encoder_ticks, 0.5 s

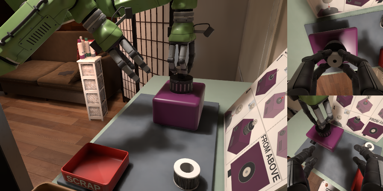R joints -40 -4 58 74 135 109 -113, 539 131 228, 57 26 -78, 41 -91 0, 100, tips 18 -58 146, 18 57 147, -18 57 147, -18 -57 147. L joints 5 36 56 11 134 129 -158, 652 247 189, 0 0 -100, -28 -96 0, 13, tips 19 14 146, 18 -15 146, -18 -14 146, -18 12 145. Torso joints 758. Base. Camera 705 -377 382, -26 87 -42, 96 27 -4
1591,2002,2706,2892,3581,3294,766,100,18,-58,146,18,57,147,-18,57,147,-18,-57,147,2103,2456,2687,2171,3568,3516,253,13,19,14,146,18,-15,146,-18,-14,146,-18,12,145,758,0,0,2048

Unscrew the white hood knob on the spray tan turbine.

1590,2001,2706,2893,3581,3294,766,100,18,-59,146,18,58,147,-18,58,147,-18,-58,147,2103,2452,2614,2296,3513,3596,797,0,18,-9,134,18,16,129,-18,17,129,-18,-17,129,758,0,0,2048
